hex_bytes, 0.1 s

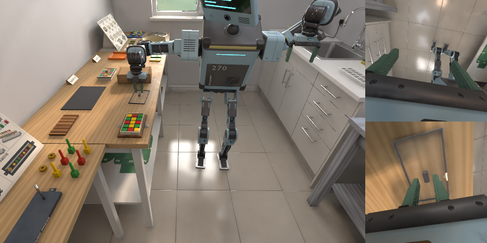R -269 627 1153, -1 100 2, 100 1 -7, 28. L 598 375 1030, 0 100 0, -100 0 6, 110. Base. Camera 675, 0 60 80, 100 -1 0

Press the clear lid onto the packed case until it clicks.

7FD7FC85C8007FC808BDD800800800800800800000800800800
